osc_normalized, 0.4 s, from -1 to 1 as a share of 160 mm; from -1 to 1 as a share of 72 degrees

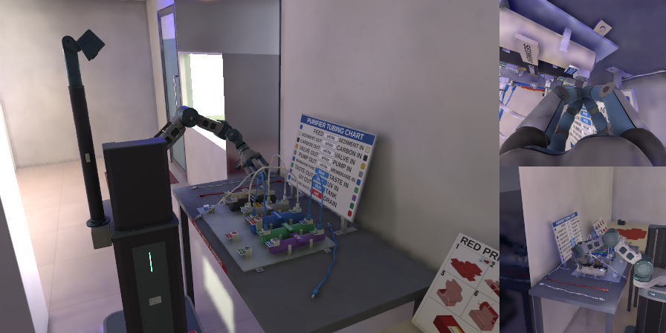R 21 -598 114, -70 -28 -65, -4 -90 42, 2, tips 0 -7 159, 12 0 158, 0 14 158, -13 0 158. Base. Camera -1490 122 728, 87 -37 -32, -40 -92 -2

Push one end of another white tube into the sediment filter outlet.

[0.000, -0.002, -0.041, 0.000, 0.000, 0.000, 1.00, 0.000, 0.000, 0.000, 0.000, 0.000, 0.000, 0.000, 0.000, 0.000, 0.000, 0.000, 0.000, 0.000, 0.000, 0.000]
